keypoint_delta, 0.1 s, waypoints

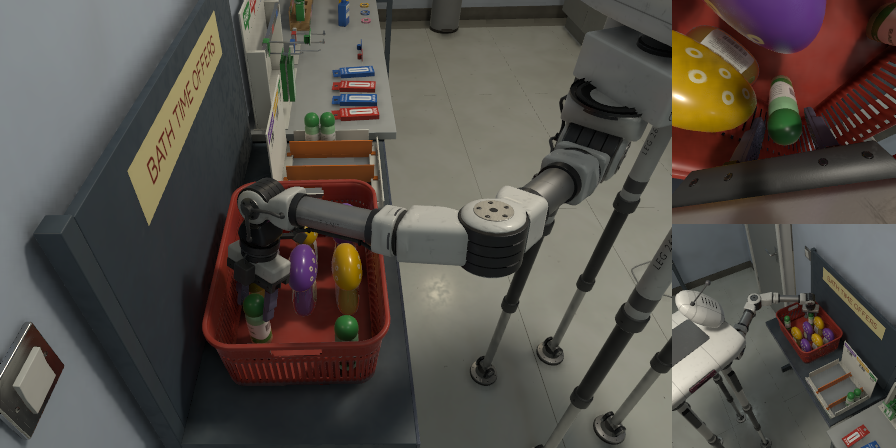R -168 727 564, -16 96 -21, 80 0 -61, 56. Base. Camera 839, -2 68 73, 100 2 0

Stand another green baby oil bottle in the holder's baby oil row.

R500505499500501500500501499 B500500500
